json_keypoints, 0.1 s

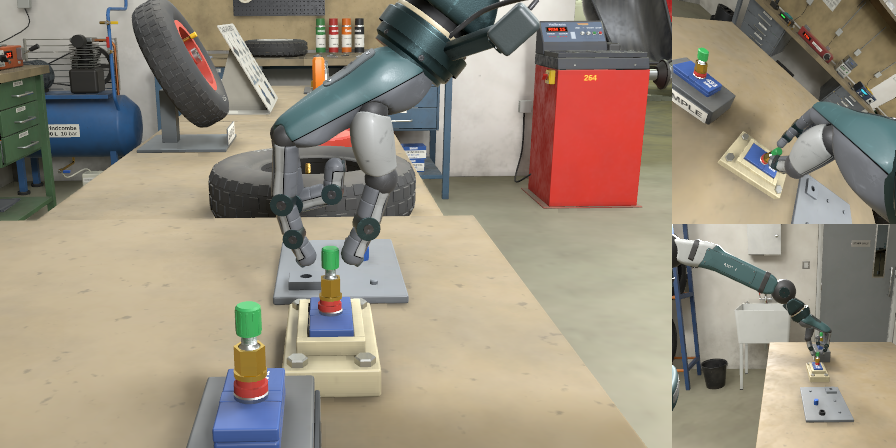R 620 -148 84, 3 5 -100, 94 -35 1, 7, tips 15 31 124, 16 63 126, 7 44 66. Camera 787 335 240, -32 -91 -26, -94 34 -1
{"arm": {"points": [616.5, -153.2, 204.3, 607.5, -142.9, 84.3, 632.9, -152.4, 84.7], "thumb": [15.0, 31.2, 124.0], "index": [16.2, 62.9, 125.7], "middle": [6.8, 43.7, 65.5]}}

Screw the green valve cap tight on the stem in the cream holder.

{"arm": {"points": [616.8, -115.6, 202.5, 606.8, -146.0, 86.0, 634.0, -144.5, 86.5], "thumb": [15.0, 31.0, 124.9], "index": [15.5, 63.2, 125.7], "middle": [6.8, 43.7, 70.1]}}
